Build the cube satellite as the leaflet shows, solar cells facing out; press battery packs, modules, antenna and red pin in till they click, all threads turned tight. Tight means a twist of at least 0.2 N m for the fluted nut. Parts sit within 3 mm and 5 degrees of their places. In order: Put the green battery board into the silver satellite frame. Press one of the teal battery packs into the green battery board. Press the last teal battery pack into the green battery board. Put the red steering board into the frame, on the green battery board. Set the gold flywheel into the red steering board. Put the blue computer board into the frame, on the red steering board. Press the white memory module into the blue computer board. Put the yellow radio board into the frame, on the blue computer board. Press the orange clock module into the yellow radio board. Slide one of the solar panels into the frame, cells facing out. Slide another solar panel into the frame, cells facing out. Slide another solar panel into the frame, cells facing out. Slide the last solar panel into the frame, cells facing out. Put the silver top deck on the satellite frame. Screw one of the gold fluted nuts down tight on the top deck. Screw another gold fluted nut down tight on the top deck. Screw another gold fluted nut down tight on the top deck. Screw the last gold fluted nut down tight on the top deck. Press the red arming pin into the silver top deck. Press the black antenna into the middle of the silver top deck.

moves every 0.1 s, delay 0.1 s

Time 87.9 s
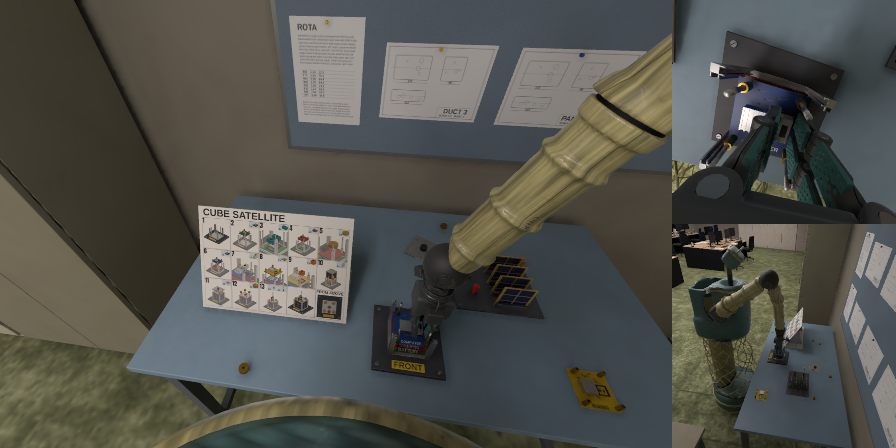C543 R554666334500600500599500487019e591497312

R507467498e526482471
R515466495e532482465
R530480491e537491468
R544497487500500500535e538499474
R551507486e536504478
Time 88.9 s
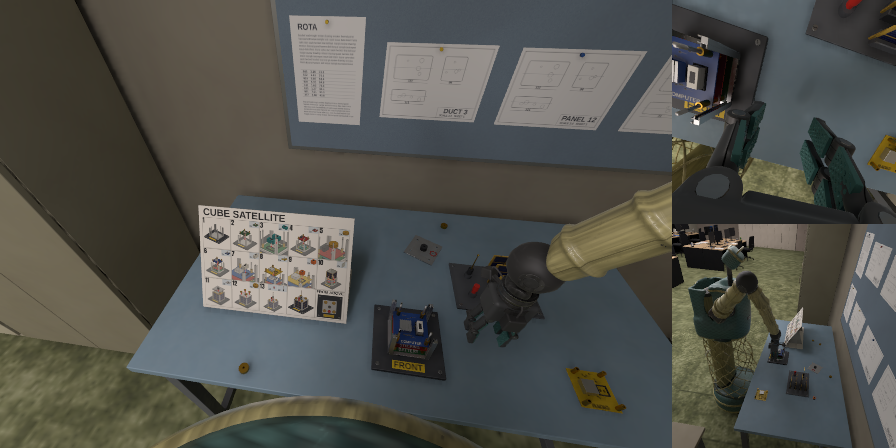C543 R589656324499600500599501487054e627492283

R551509486e527507474
R550509486e525508474
R550509486e527510471
R551509486e527512469
R551509485500501499500e526513468
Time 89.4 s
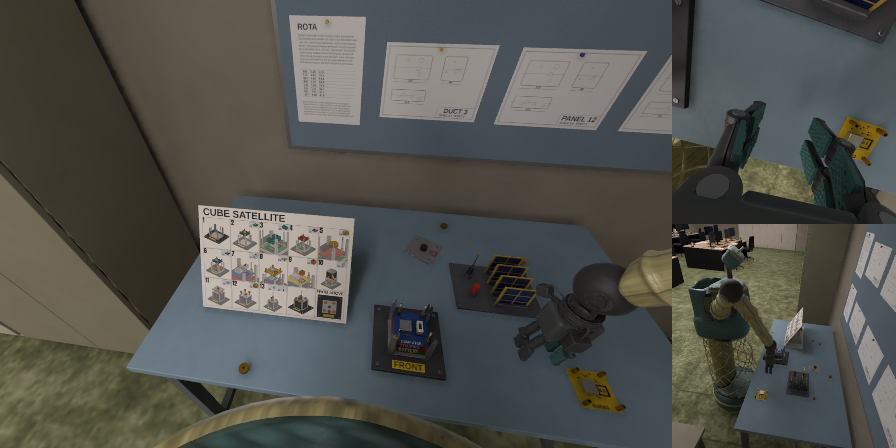C543 R617661316499600500599501486054e646498266

R550509486
R547511487
R544513488
R535513491
R524513493
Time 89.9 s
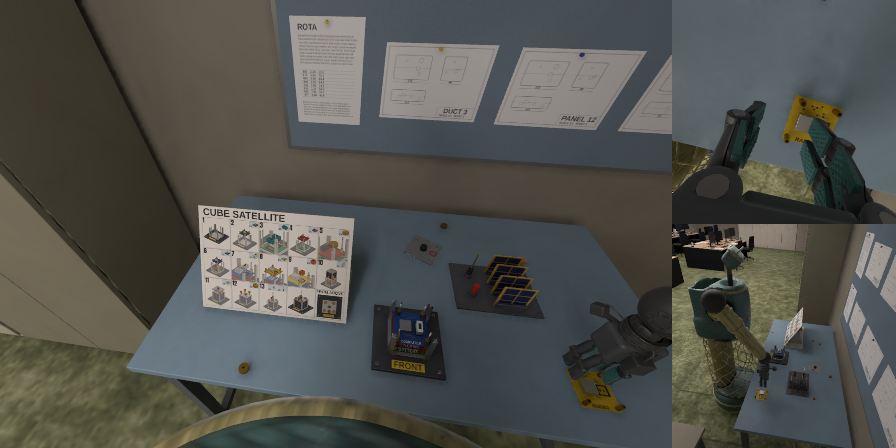C543 R643667309499600500599501485054e660507248

R512510496
R504506499
R500503500
hold
hold
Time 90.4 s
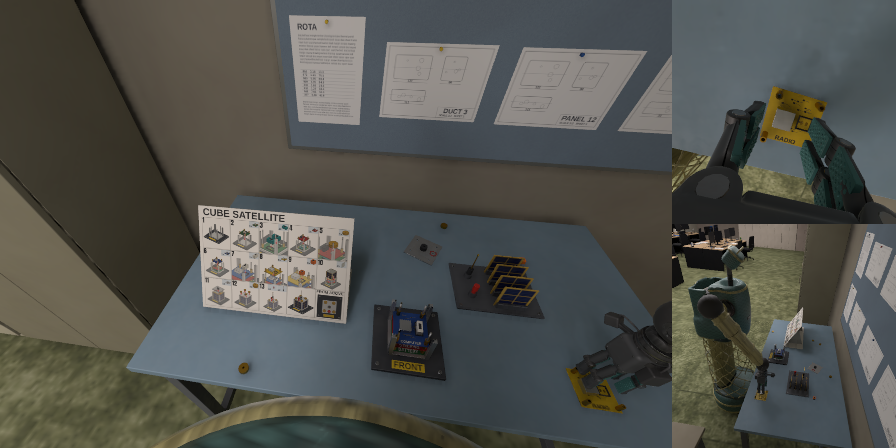C543 R650672307500600499599500485054e663511246

hold
R500508499501500500486
R500516498
R500518498
R499517499
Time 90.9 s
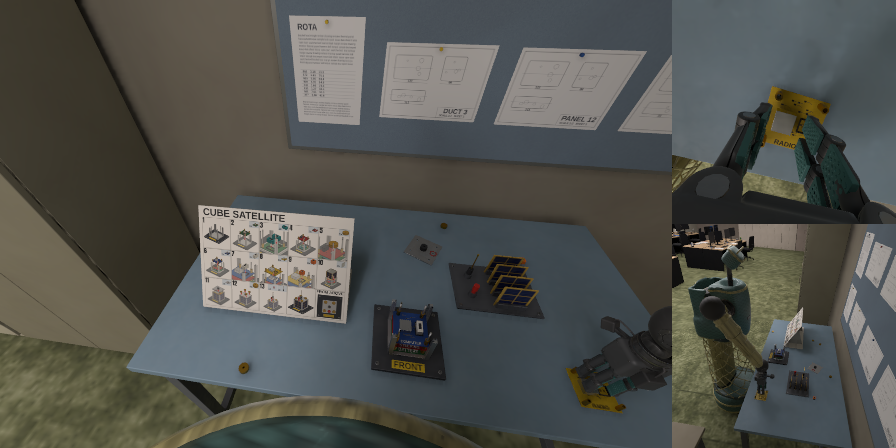C543 R651677306500600500599500485040e664513249

R499513499
R499510499
R499506500
hold
R500499500
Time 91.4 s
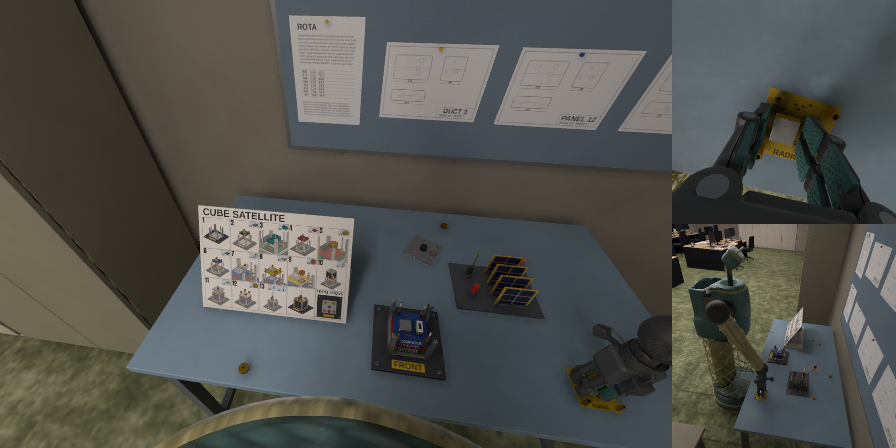C543 R650683306500600500599500485040e664517254

R500499500500500500460
hold
hold
hold
hold
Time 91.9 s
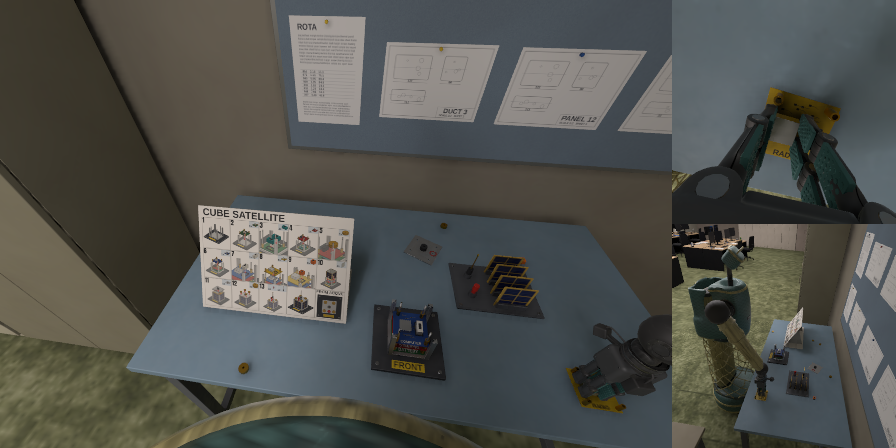C543 R650683306500600500599500485027e664517254

hold
R498488500e495489497
R494475501e492481490
R481468505e489477492
R468467508e484475500
R459472512e479476513
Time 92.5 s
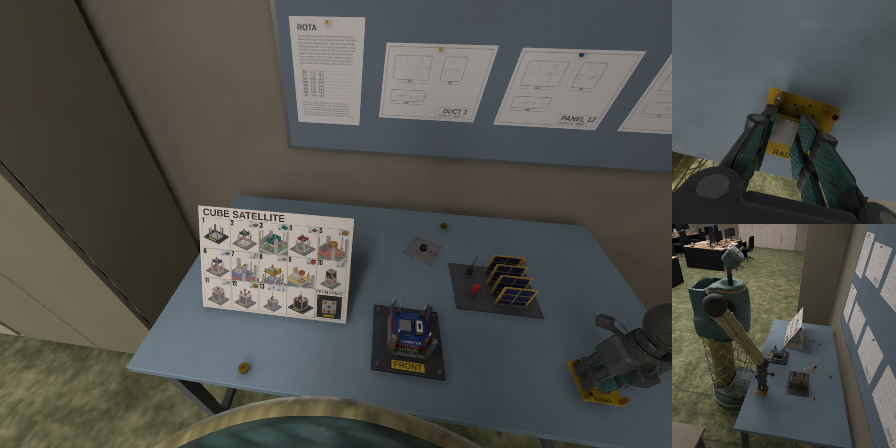C543 R645672307500600501599500485027e661511252

R454479514e476480522
R451485514e476484527
R450487514e475487529
R449488514e473487530
R450488514e473489528
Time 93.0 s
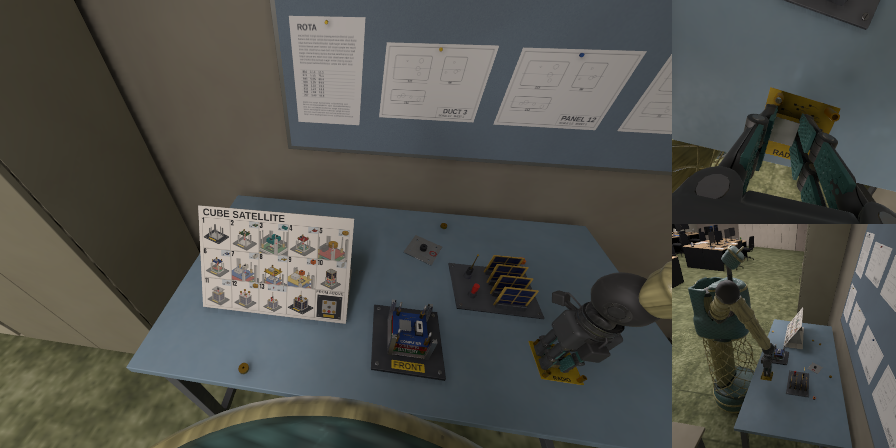C543 R619662315500600500599500485027e647499264

R450489514500499500500e472490527
R449488515e471490526
R449488514e471491525
R450488514e471491523
R450489514e470493522
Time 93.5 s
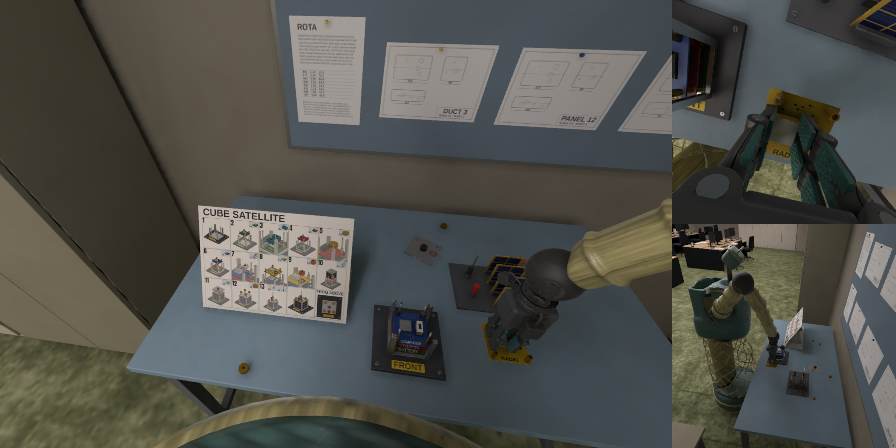C543 R591656323501600500599499486027e629492280

R450489515e471494520
R450488515e472495518
R449488515e471495518
R450489514e471497518
R452491514e473499517
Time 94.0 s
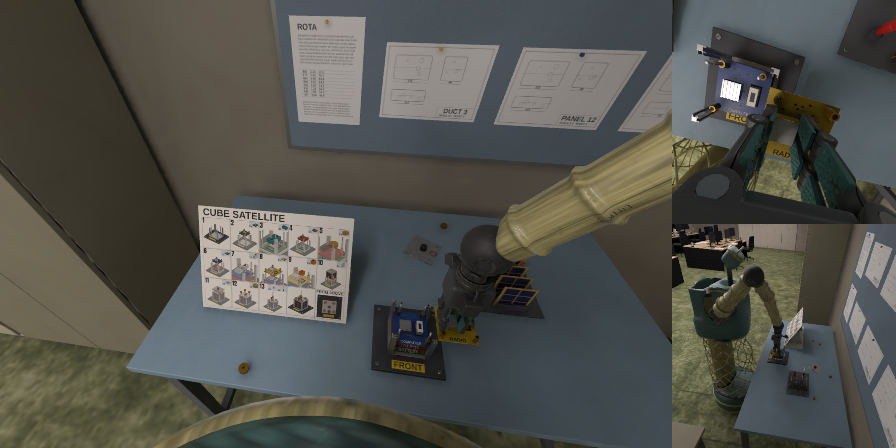C543 R564649331501600500599499486027e611488292

R459495512e476501516
R469499509e480502514
R479502507e485503511
R488505504500500501500e490504509
R494505502
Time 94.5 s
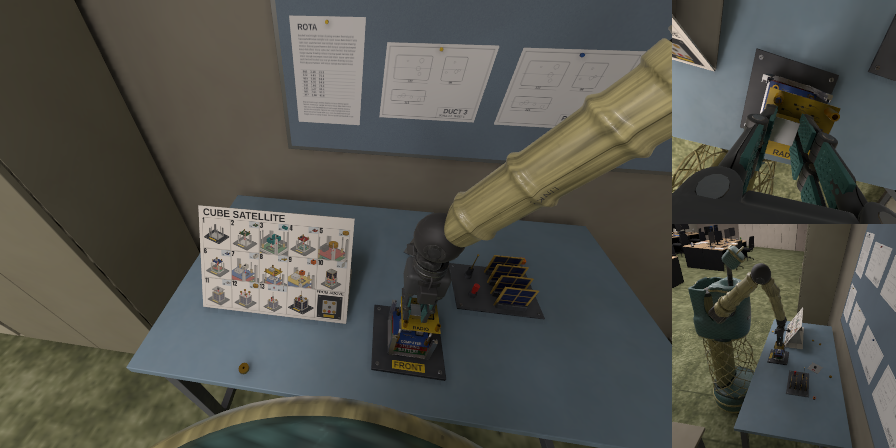C543 R546648336501600500599499486027e598488300

R498503501
R499502500
hold
hold
hold
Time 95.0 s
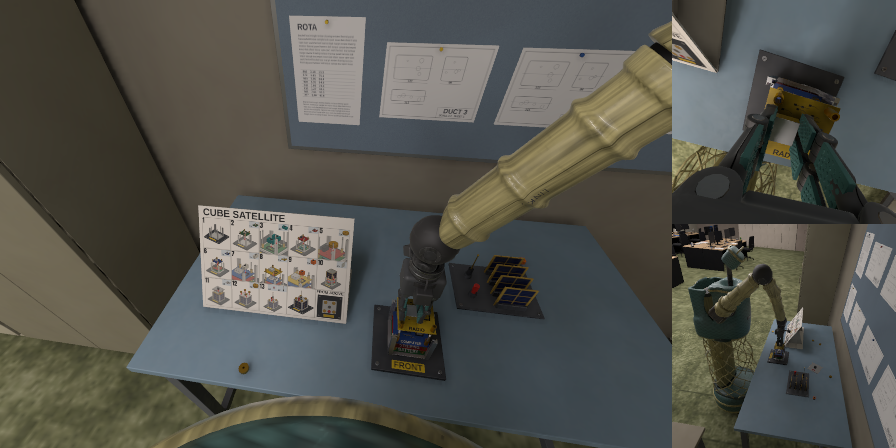C543 R545650336500600500599500486027e596489302

R500504500
R500508500501500500500
R500509500
R500508500
R500508500
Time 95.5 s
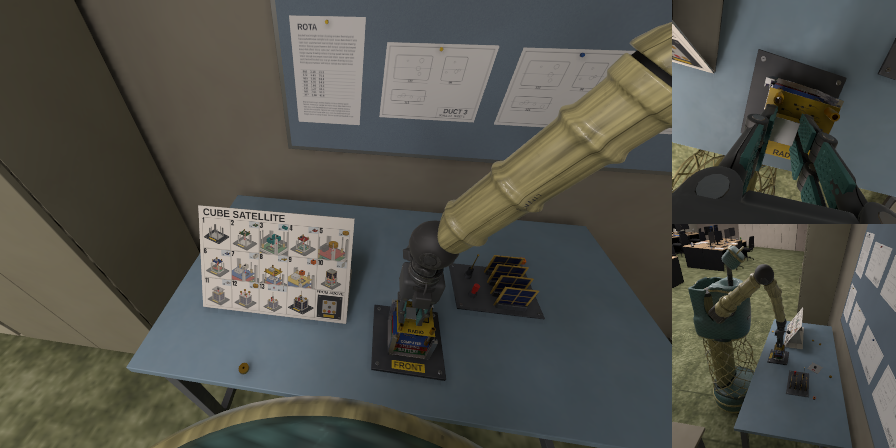C543 R545653336500600501599500486027e593489304

R500508500
R500508500
R500507500
R500508500
hold
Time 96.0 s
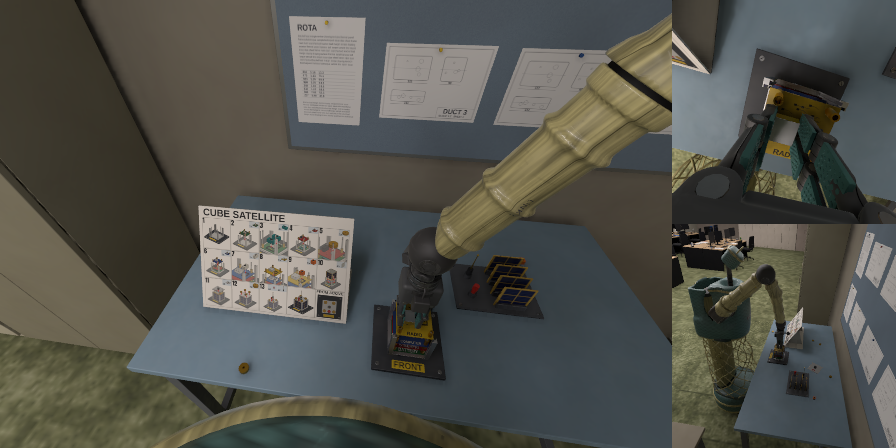C543 R545656336500600502599500486027e589491307

hold
hold
R500503500
R500508500500500500500
R500509500
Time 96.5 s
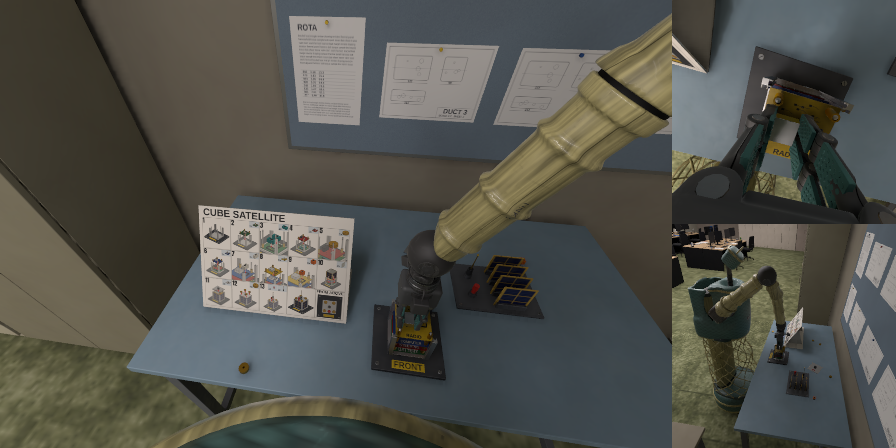C543 R545659336500600501599500486027e589492309

R500506500
hold
hold
R500502500501500500510
R500502500501500500508
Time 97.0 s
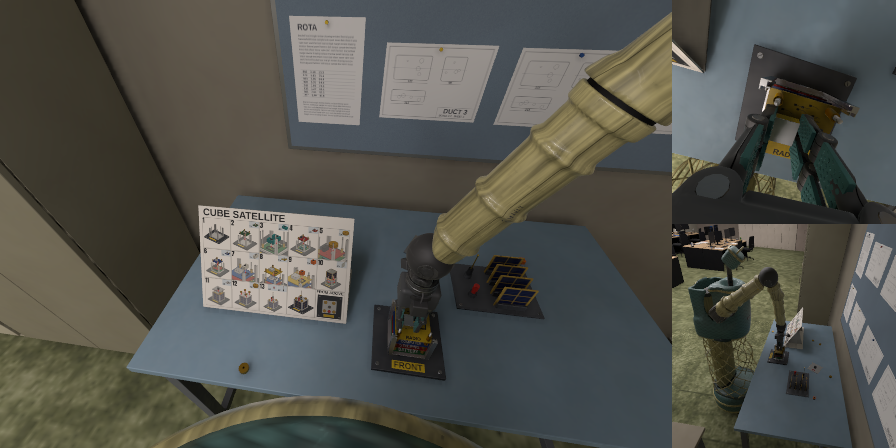C543 R545661336500600500599500486027e588494311

hold
hold
R500494500
R500482500499500500500
R507475504499497500500
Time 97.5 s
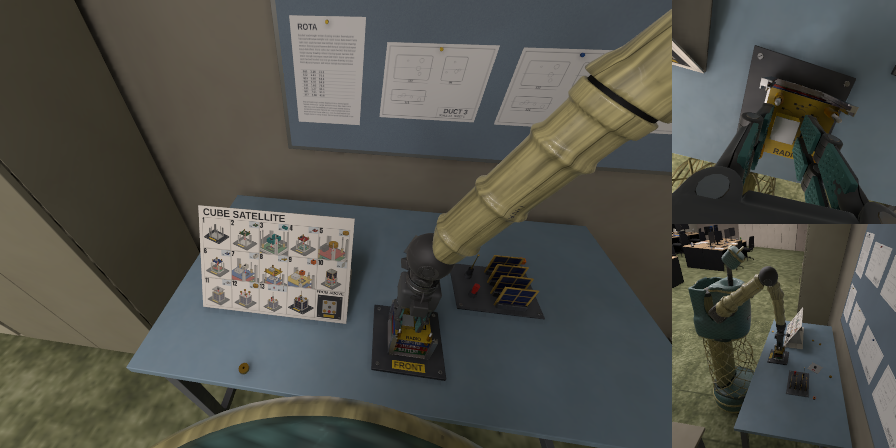C543 R546659336500600501599500486035e588493310

R520475511500492500500
R532483519500488500500
R541493524500484500500e552516484
R545500526500483500508
R545502526500483500500
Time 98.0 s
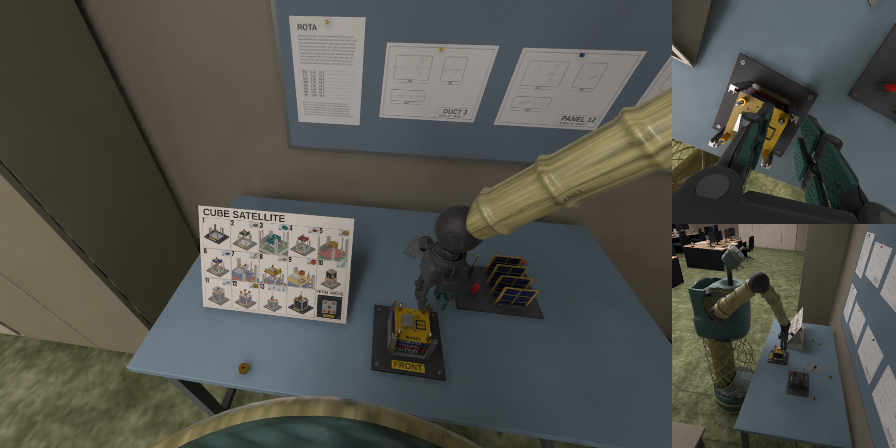C543 R561651345500600500600500507035e612495299

R545503526500482499500
R546503527500482499500
R545502527500483500500
R545502526500483500500
R545503526501482499500
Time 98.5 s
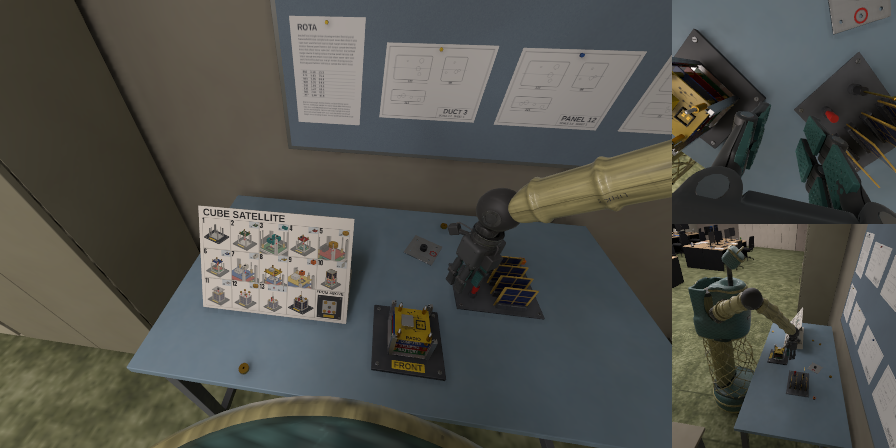C543 R586652360499600499592501540043e637510292

R544503527501482499500
R544503527500482499500
R545502527501483500500
R545502526501483500500
R545502526501482499500
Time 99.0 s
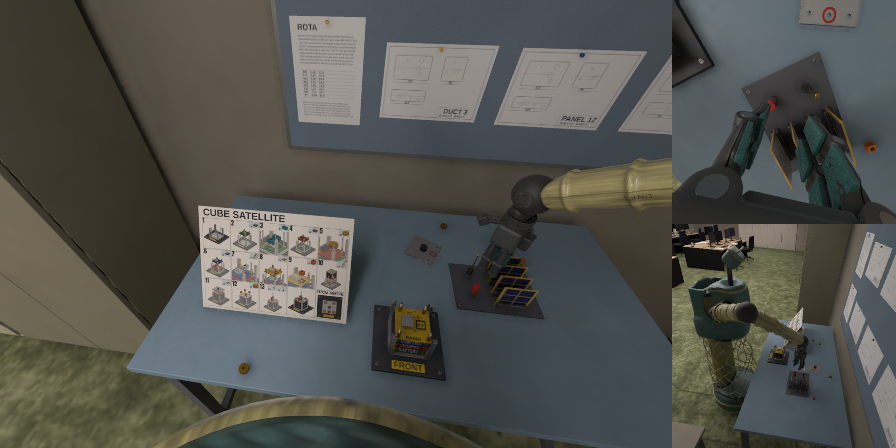C543 R612654374499600500573501568043e651523287

R545503527501482499500e509520501
R544503527500483500500
R543502527500483500500
R544503527501482499500
R544506526501483499500
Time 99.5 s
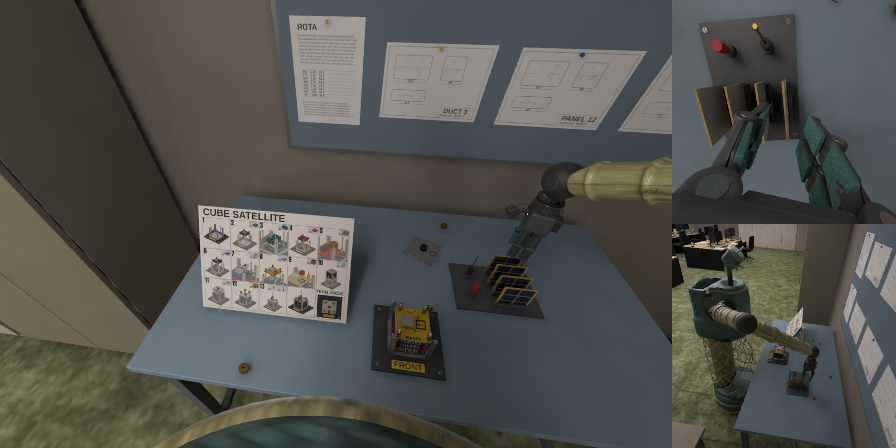C543 R635655387499600499549501587043e657536287

R543510525501483499500
R538518523501485499500
R531528520501488500500
R522532514501491500500
R511530508501495499500
